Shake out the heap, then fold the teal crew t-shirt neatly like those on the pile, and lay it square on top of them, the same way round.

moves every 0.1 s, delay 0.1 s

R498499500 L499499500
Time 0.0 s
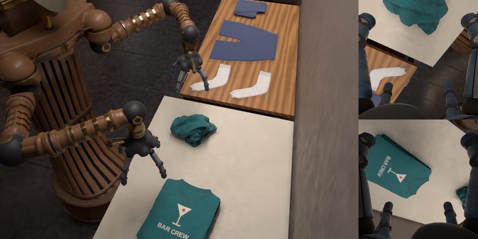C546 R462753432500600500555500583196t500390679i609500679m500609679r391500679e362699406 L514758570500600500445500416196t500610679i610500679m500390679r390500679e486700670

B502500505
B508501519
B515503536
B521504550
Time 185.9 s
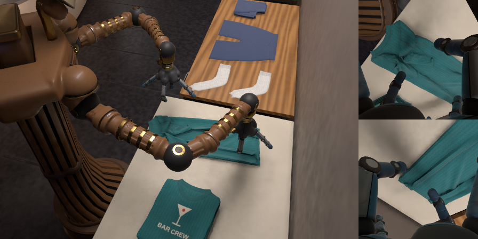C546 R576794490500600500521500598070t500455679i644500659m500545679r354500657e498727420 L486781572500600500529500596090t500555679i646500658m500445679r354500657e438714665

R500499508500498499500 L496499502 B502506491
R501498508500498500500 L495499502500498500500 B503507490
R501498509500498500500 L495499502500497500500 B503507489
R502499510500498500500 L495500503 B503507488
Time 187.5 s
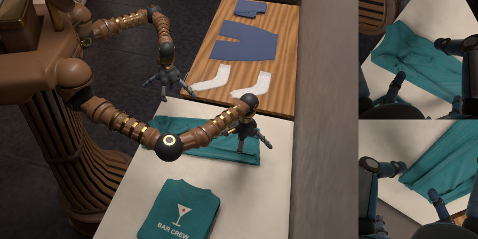C546 R575794490500600500521500598070t500455679i644500659m500545679r354500657e489726431 L486781572501600500529500596090t500555679i646500658m500445679r354500657e461714673

R504498518500496499500 L491499504500496500500 B507515477
R504499519500495500500 L491500504500496501500 B507515476
R504499520500495500500 L491500505500495501500 B506515476
R504499520500495500500 L491499504500495500500 B506515476
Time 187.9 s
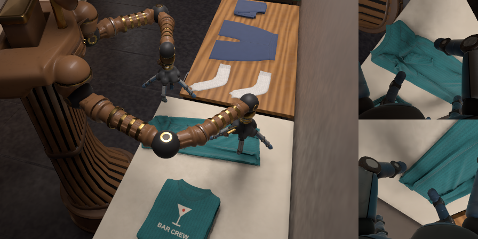C546 R576794489500600500521500598070t500455679i644500659m500545679r354500657e486726434 L486781572500600500529500596090t500555679i646500658m500445679r354500657e470715674

R504499519500495500500 L490499504500496500500e497498506 B507515476
R504498519500496499500 L491499505500496500500 B507515476
R504499519500496499500 L492499505500495500500 B507515476
R504499519500495500500 L491500504500495500500 B507515476
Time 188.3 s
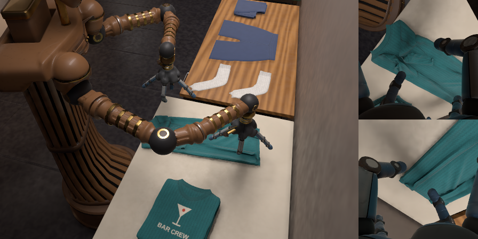C546 R575794489500600500521500598070t500455679i644500659m500545679r354500657e483726439 L486781572500600500529500596090t500555679i646500658m500445679r354500657e480714675

R504499520500495500500e510498517 L490500504500496500500 B507515477
R504499520500495499500e511496516 L491499504500496500500 B507515477
R504498519499496499500 L491499504500495500500 B506515477
R503498518500496500500 L491499504500495500500 B506515477
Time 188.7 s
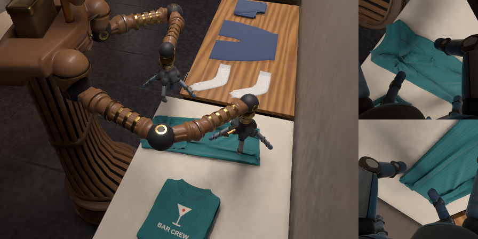C546 R576794489500600500521500598070t500455679i644500659m500545679r354500657e481725443 L486781571500600500529500596090t500555679i646500658m500445679r354500657e491714675

R503499518500496500500 L491499504500496500500 B506514477
R504499518500496500500 L492500504500496500500 B506514478
R504499517500496500500 L493500503500496501500 B506513479
R503499516500496499500 L492499503500496501500 B506513480
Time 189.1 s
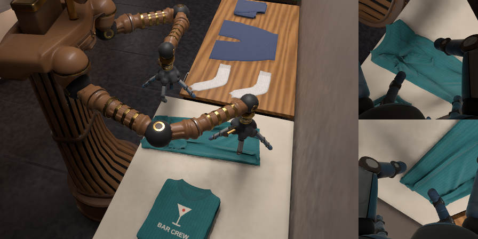C546 R575794488500600500522500598070t500455679i644500659m500545679r354500657e479725447 L486781571500600500529500596090t500555679i646500658m500445679r354500657e501714674

R503499515500496499500 L492499503500496500500 B506513481
R503499516500496500500 L493500503500497500500 B505512481
R503499515500496500500 L493500504500497500500 B505511482
R502499513500497500500 L493499503500497500500 B505511483
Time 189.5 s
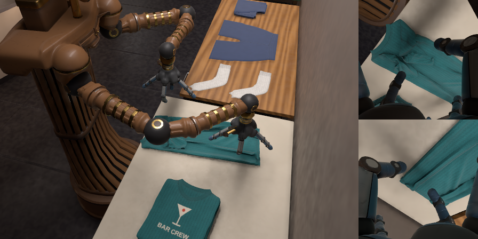C546 R575794488500600500521500598070t500455679i644500659m500545679r354500657e478725450 L486781571500600500530500596090t500555679i646500658m500445679r354500657e510714672

R502499512500497500500e507497511 L494499502500497500500 B505510484
R502499512500497499500 L494500503500497500500 B504509485
R502498511500497499500 L494499502500497500500 B504509486
R501499510500498500500 L494499502 B503508487
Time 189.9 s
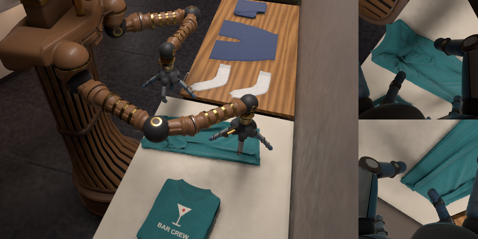C546 R575794488500600500521500598070t500455679i644500659m500545679r354500657e476724452 L486781571500600500529500596090t500555679i646500658m500445679r354500657e517714670

R502499510500498500500 L495499502500498500500 B503507489
R501499509500498500500 L496500502 B503507490
R501499507500498500500 L496500502500498500500 B503506491
R501499506 B502505492
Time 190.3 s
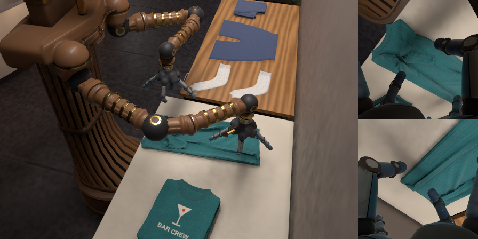C546 R575794488500600500522500598070t500455679i644500659m500545679r354500657e476724455 L486781571500600500530500595090t500555679i646500658m500445679r354500657e522714668

R500499505500499500500 L497499501500499500500 B502504494
R499499504500499500500 L497499501500499500500 B501503495
R499499503 L497499501 B501502496
R499499502 B501502497
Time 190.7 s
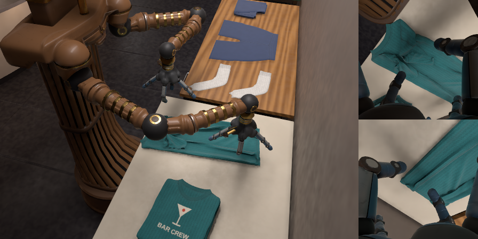C546 R575794488500600500522500598070t500455679i644500659m500545679r354500657e475724456 L486781571500600500530500595090t500555679i646500658m500445679r354500657e525714666

hold
hold
hold
hold
R499499500500498500500t500504500m500496500 L506499502500503500500t500495500m500504500
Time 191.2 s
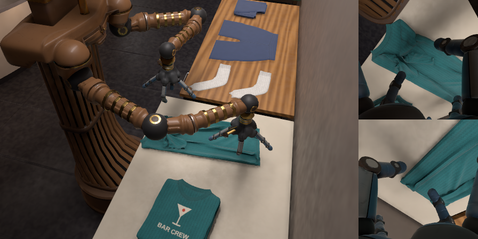C546 R575794488500600500522500598070t500455679i644500659m500545679r354500657e475724456 L486781571500600500530500595090t500555679i646500658m500445679r354500657e526714666

R500498500500496499500t500510500m500490500 L515498505500506499500t500489500m500510500
R501497501500494499500t500512500m500488500 L526497509500509499500t500487500m500512500
R502497500499491499500t500503499i501500499m500495498r501500501 L535496511500513499500t500487500m500512500
R503497500499489499500t500511495i499500501m500483493r505500505 L541497512500515499500t500487500m500512500
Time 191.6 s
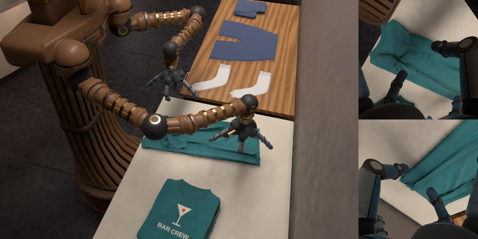C546 R576793488501600500516500599054t500464679i644500659m500538679r354500657e475724456 L493781573501600500539500592073t500545679i646500658m500453679r354500657e524714671

R503497500499489499500t500502500i502500498m500497500r500500501 L544497511501516498500t500494500m500512500e494497520
R503497500499489498500t500508498i500500499m500490497r502500502 L544497509501517497500t500494500m500505500e495495515
R503496500499488498500t500512495i497500502m500483492r503500503 L543497507500517497500t500499500e495497512
R503496500500488499500t500498501i503500497m500502501r499500499 L542498505500516498500t500494498i499500501m500505498r502500502e497500507
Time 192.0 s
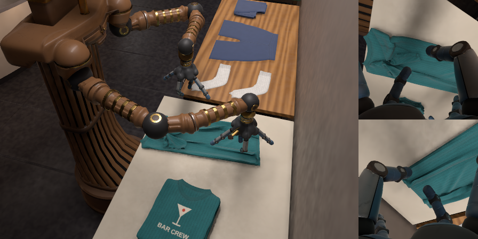C546 R578792487503600499499501600039t500470677i643500660m500529677r355500659e476723456 L513779577502600500561498579050t500535679i646500658m500465679r354500657e521714680

R504496501500488499500t500502499i503500497m500496499r501500500 L542498504501516498500t500499500i501500500m500503500r500500501e499498503
R505496501499488498500t500491505i510500491m500514507r496500496 L542498501500517497500t500497499i499500501m500504499r501500501
R505497501499489498500t500495503 L541499498500517497500t500496498i496500504m500507497r504500503
R505496501500489498500 L539499496500516497500t500501500i499500500m500500501r500500499
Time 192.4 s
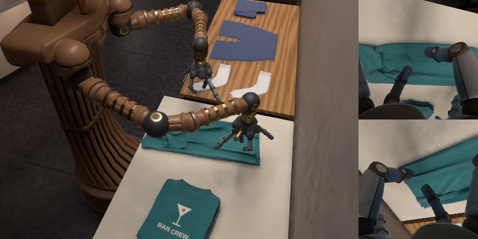C546 R580791488505600499480502598031t500473676i640500663m500523675r357500660e476722457 L532779579504600500579497561044t500531679i646500657m500468678r354500658e520713683

R505496501499489498500i505500496r499500499 L538499493500517498500i502500498m500498501r496500496e505499488
R504496500499489499500 L538499490501517498500r497500497e507497482
R505496501499488499500i502500498 L538500488501517497500e508499479
R506497502499488498500 L537501486501517496500r497500497e508499477
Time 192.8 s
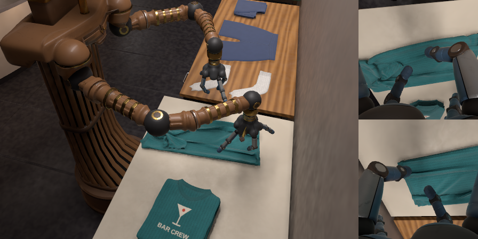C546 R583790488507600499463504593045t500468679i646500658m500532678r354500657e477721459 L551779577505600499593495538044t500532678i645500658m500468679r359500662e522712678

R506496502498489498500 L536500486501517496500r493500494e508500476
R506496503498489498500 L536501485501517497500e508502474
R507495504498488498500 L536501484501517497500e508501472
R506497504498489499500 L536503483501517497500e507501471
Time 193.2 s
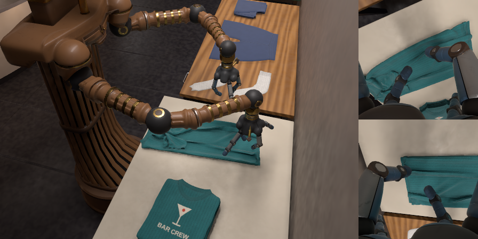C546 R587788489510600498447507584045t500468679i646500657m500532678r354500657e479720461 L568779571508600499599492511045t500532679i646500657m500468679r358500661e525712669

R507496504499489499500 L536503482501517496500
R508496504499489498500 L535503481502517496500
R509494505498488498500 L534503479502518496500
R509495505498488498500 L533505477501518497500e505504460
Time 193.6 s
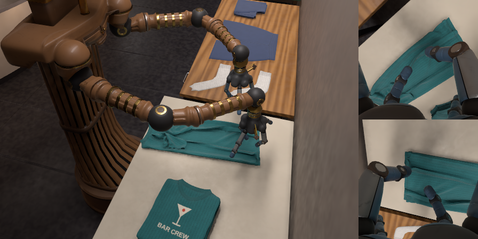C546 R591787491512599497432510573045t500468679i646500657m500532678r354500657e481719464 L585781563511599500598489484045t500532679i646500657m500468679r355500658e528712656

R509495505498489498500 L533505476501517497500e503504459
R508496505499490498500 L531504475501516496500e502504457
R507496505499491499500 L527504476501514496500e501504457
R505497503499493499500 L519503481500511497500e500505464
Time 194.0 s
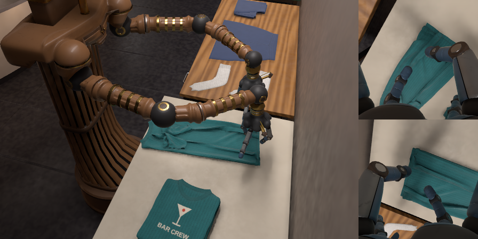C546 R595785493514599497421513560045t500468679i646500657m500532678r354500657e483718468 L601784553513599498590488458045t500532679i646500657m500468679r355500658e529713639

R503497503499495499500 L511502487500507498500
L504501493500503498500
hold
hold
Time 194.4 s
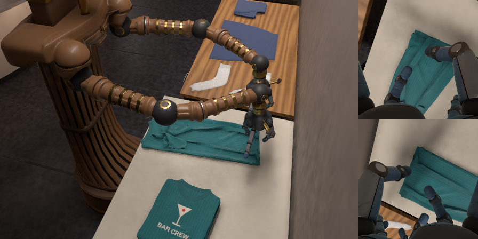C546 R598785494515599497416514553045t500468679i646500657m500532678r354500657e484717470 L607785547514599498584487447045t500532679i646500657m500468679r355500658e529714629

L499499500
hold
hold
hold
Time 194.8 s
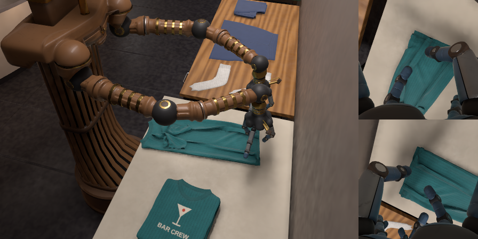C546 R597785494515599497416514553045t500468679i646500657m500532678r354500657e484718470 L608785547515599498584486448045t500532679i646500657m500468679r355500658e529714630

R499501501 L498501501
R499506501e504506508 L498506501e499509493
R498513500e503514506 L498513500e499517493
R498519500e503522506 L499520500e499524493
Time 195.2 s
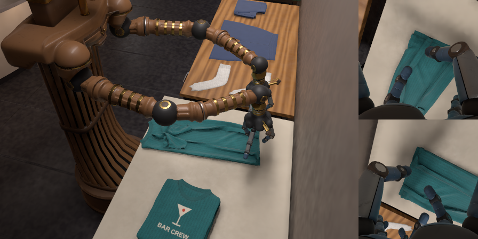C546 R597787494515599497416515553045t500468679i646500657m500532678r354500657e484718470 L607787547515599498584486448045t500532679i646500657m500468679r355500658e529715630

R499524500e503526507 L499524500e499527493
R499528500e503528507 L499527500e499529493
R498526501e503527507 L499525501e500527493
R498521501e503524507 L498521501e500525494
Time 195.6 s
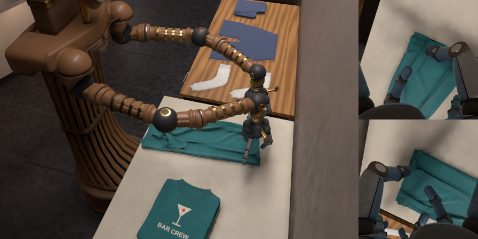C546 R597799494515599497416514553045t500468679i646500657m500532678r354500657e484729470 L607799547515599498584486448045t500532679i646500657m500468679r355500658e529726629

R499517500e503521507 L498517501e499522494
R499517500e503522507 L499518500e499522493
R498519501e503523507 L499519500e500524493
R498517501e503521506 L499517500e499522493
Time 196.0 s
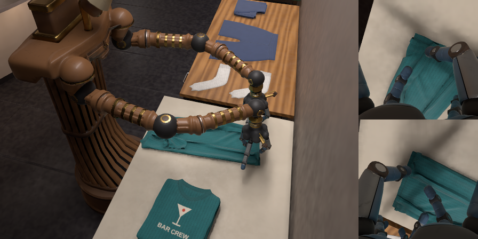C546 R598808494516599497416515553045t500468679i646500657m500532678r354500657e484738470 L607808547515599497584486448045t500532679i646500657m500468679r355500658e529735630

R499511500e503517507 L499511501e499516494
Re503509507 Le499509494
R498499501
hold
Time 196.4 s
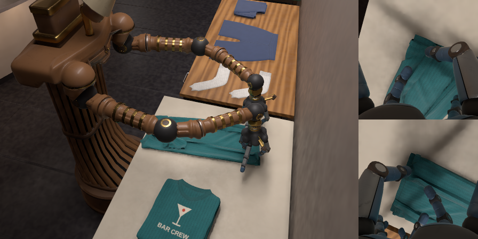C546 R598812494516599497416514553045t500468679i646500657m500532678r354500657e484744470 L607812547515599497584486448045t500532679i646500657m500468679r355500658e529741630

hold
hold
R500502500 L500502500
R502504500 L501504499
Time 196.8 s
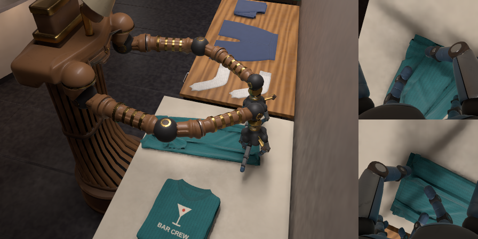C546 R598812494515599497416514553045t500468679i646500657m500532678r354500657e484744470 L608812547515599498584486448045t500532679i646500657m500468679r355500658e529741629

R504507500 L503507498500501501500
R505509500 L505509498
R506511499500500501500 L505511498500500501500
R505512499 L504512498
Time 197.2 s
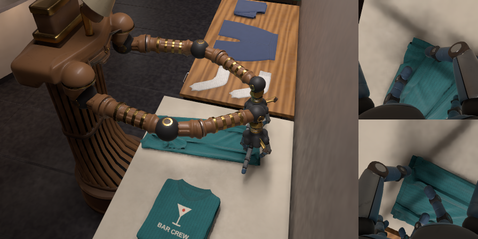C546 R600816493515599498416514553045t500468679i646500657m500532678r354500657e486746473 L610816546514599497584487447045t500532679i646500657m500468679r355500658e529743626

R504512500 L504513498500500501500
R503512500 L503513498
R501513500 L501512499
R500514500 L500512500
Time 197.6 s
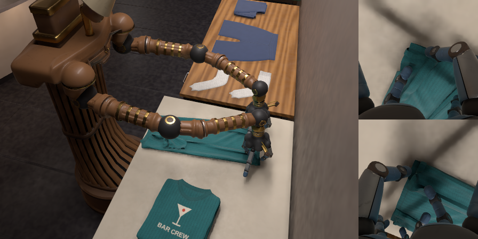C546 R602822493514599498416513553045t500468679i646500657m500532678r354500657e488749479 L612823545512599498584489447045t500532679i646500657m500468679r355500658e528747620

R500512500499499500500 L499513500
R499511500 L499512501
R498509501500500500500 L499508501
R498506500 L499506501
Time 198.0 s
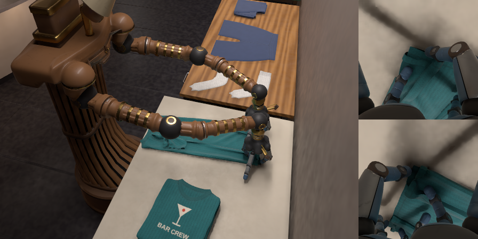C546 R603828493514599497416513552043t500468679i646500657m500530677r354500657e489752481 L612828545512599498584489447043t500532679i646500657m500469678r355500658e527750619

R499506500m501503502
Rm501504503 Lm500496502
Rm501505504 L500504500500500500500m500495503
Rm501507504 L500504500m500494504
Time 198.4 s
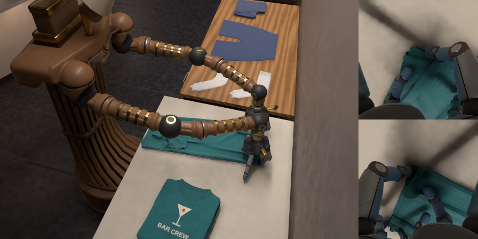C546 R603828493513599498416512552041t500468679i646500657m500528676r354500657e489752482 L612828545512599498584489447042t500532679i646500657m500471676r355500658e527751618

Rm501508505
Rt500501500 Lm499492504
Rt500505500m500501503 Lt500496500m500500503
R499504500m500500502 Lm500501502
Rt500505500m500499502 Lt500495500
